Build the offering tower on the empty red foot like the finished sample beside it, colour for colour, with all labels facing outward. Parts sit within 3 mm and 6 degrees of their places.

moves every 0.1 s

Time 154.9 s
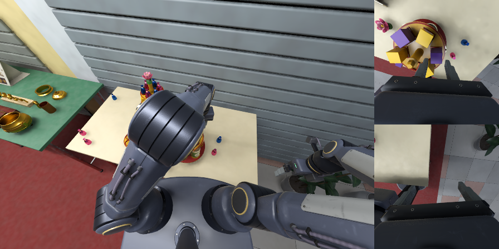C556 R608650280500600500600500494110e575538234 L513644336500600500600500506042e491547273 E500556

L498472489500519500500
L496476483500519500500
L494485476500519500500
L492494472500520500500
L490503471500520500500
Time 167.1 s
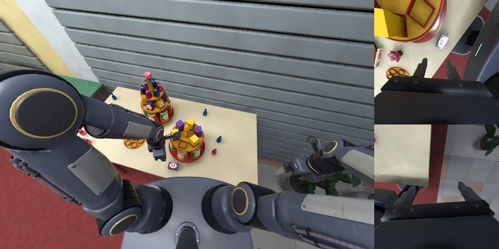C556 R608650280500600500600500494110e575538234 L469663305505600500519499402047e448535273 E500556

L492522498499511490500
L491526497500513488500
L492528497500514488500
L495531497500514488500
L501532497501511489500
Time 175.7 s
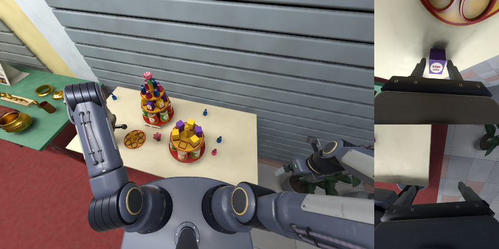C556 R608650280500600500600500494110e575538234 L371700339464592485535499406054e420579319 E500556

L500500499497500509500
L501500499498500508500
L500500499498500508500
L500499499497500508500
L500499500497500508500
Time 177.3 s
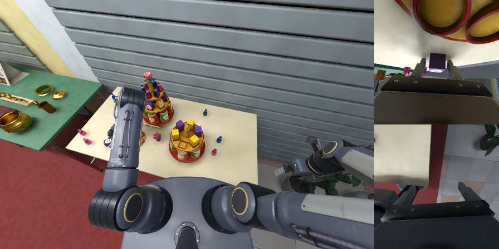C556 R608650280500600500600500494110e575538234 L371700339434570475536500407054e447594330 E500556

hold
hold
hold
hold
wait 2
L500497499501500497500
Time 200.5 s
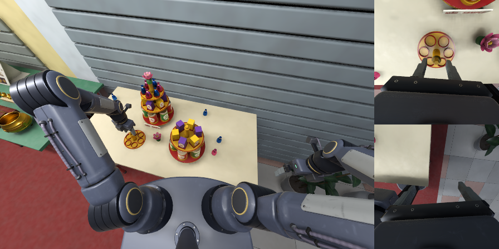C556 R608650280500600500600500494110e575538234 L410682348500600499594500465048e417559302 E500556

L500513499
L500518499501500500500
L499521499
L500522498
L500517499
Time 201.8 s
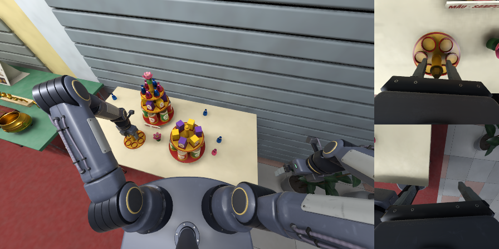C556 R608650280500600500600500494110e575538234 L410695347500600500594500465046e416568309 E500556

hold
hold
hold
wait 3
L500493499
L500486499
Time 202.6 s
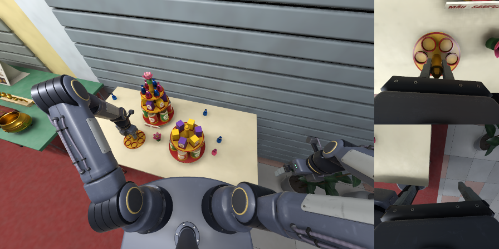C556 R608650280500600500600500494110e575538234 L410693347500600500594500465026e416567309 E500556

L500475499
L500469499
L500473499
L500481499
hold
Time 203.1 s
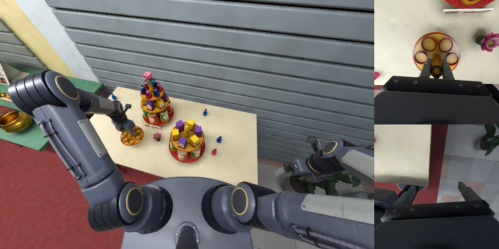C556 R608650280500600500600500494110e575538234 L410681347500600500594500465026e417559302 E500556

L500496500
hold
hold
L502494498
L506488498500501500500
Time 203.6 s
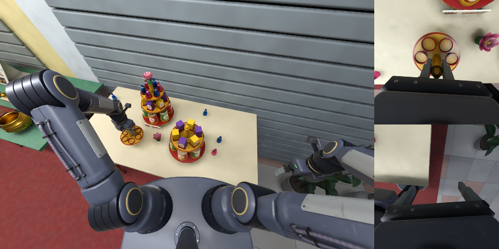C556 R608650280500600500600500494110e575538234 L411679347500600500594500465026e417558301 E500556

L515480497500503501500
L525474496500505501500
L534469495500507500500
L539467494500507499500
L542466493500508500500
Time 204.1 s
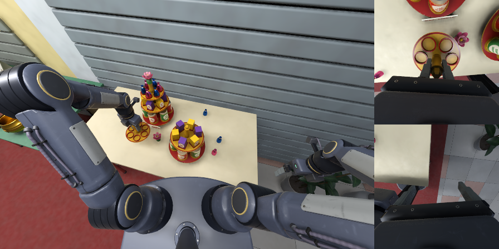C556 R608650280500600500600500494110e575538234 L427664345500600500589500455026e424549293 E500556

L542467493500508500500
L543467493500508500500
L542466493500508500500
L542465493499508500500
L541465493499508499500
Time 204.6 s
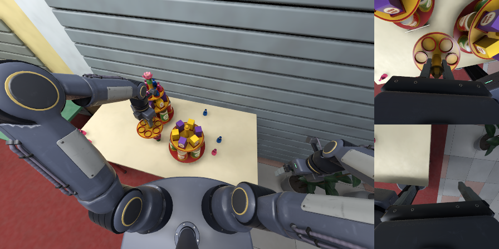C556 R608650280500600500600500494110e575538234 L450647342499600500581501442026e430542284 E500556

L540465492500508499500
L540466492500508500500
L541468492500508500500
L543471491500507500500
L546474491500508499500
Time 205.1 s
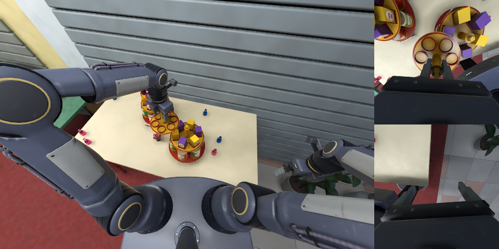C556 R608650280500600500600500494110e575538234 L473629339499600500572501431026e435538278 E500556

L547479491500508499500
L547486491500507500500
L546492491500507500500
L536502493500506500500
L525510495500505499500
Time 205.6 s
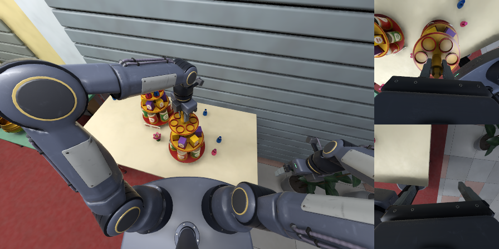C556 R608650280500600500600500494110e575538234 L496626335499600500563500422026e444539282 E500556

L513514497
L503514498
L498515499
L498515499
L499512499
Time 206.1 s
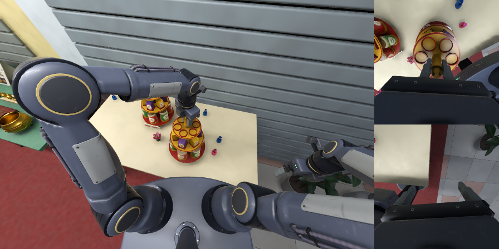C556 R608650280500600500600500494110e575538234 L498633335500600500561500421026e447540286 E500556

L499510499
L499505499
hold
hold
L499500499500500500512
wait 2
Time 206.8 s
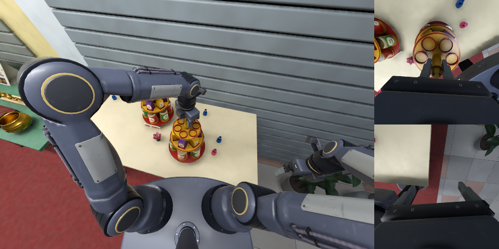C556 R608650280500600500600500494110e575538235 L498636335500600500561500421026e448541287 E500556

hold
hold
L499500499
L499496499
L499490499
L500479499
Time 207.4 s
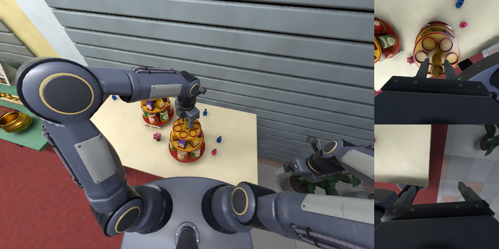C556 R608650280500600500600500494110e575538234 L498635335500600500561500421038e447541286 E500556

L500468499
L502464499
L508468500
L518481500
L532494501
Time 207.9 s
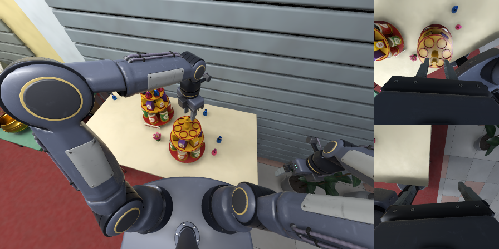C556 R608650280500600500600500494110e575538235 L502619335500600500561500421038e447539283 E500556

L539510500
L540526496
L536538492
L530543490
L526546489
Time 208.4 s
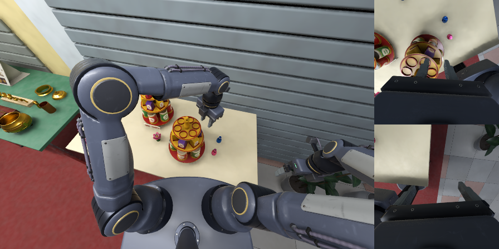C556 R608650280500600500600500494110e575538234 L522634333499600500562500421038e463545292 E500556

L524548488
L522548488
L521550488
L519550489
L518550489
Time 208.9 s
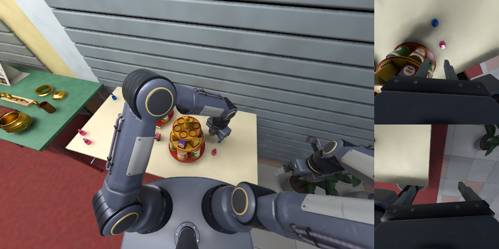C556 R608650280500600500600500494110e575538234 L535661327499600500561500421038e480555298 E500556

L515548491
L511546493
L506536495
L502525497
L500512499
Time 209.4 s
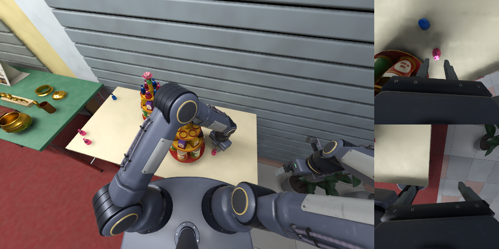C556 R608650280500600500600500494110e575538234 L540683324500600500561500421038e491567302 E500556

hold
hold
hold
hold
L499502499
L499507499501500500500
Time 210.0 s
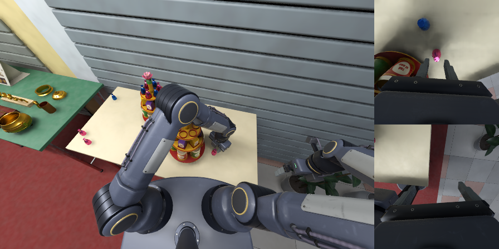C556 R608650280500600500600500494110e575538234 L540685324500600500561500421038e492568303 E500556

L499512499
L499516499
L499514499
L499508500
L499503499
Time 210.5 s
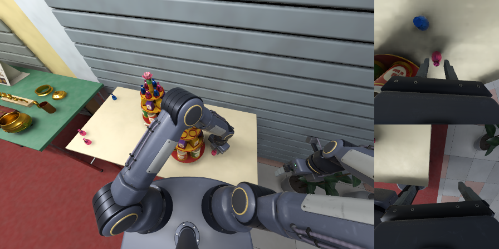C556 R608650280500600500600500494110e575538234 L540691324500600500561501421038e495572304 E500556

L499501499
hold
L499499500500500499475
hold
L499499499500500500500
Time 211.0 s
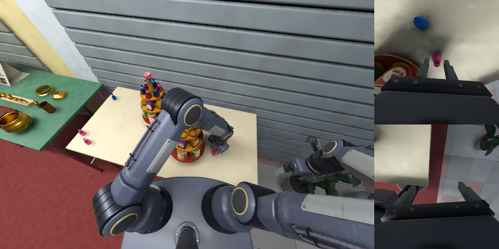C556 R608650280500600500600500494110e575538234 L540692325500600500561500421038e494572304 E500556

hold
hold
hold
hold
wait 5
L499494499
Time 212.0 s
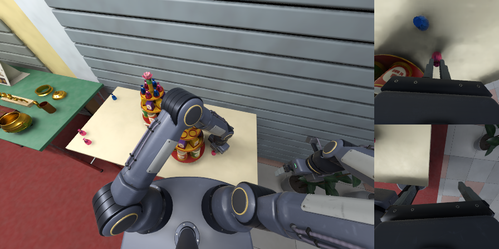C556 R608650280500600500600500494110e575538234 L540692324500600500561500421015e495572304 E500556

L499486499
L499476499
L499469499
L499473499
L499482499
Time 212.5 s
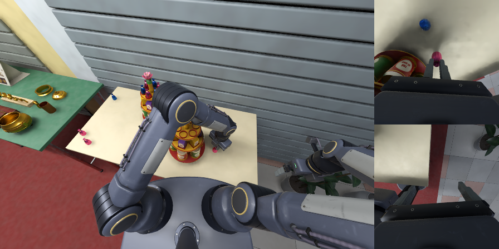C556 R608650280500600500600500494110e575538234 L540680325500600501561500421015e490565301 E500556

L499491499
hold
hold
hold
L499494499
L498487500
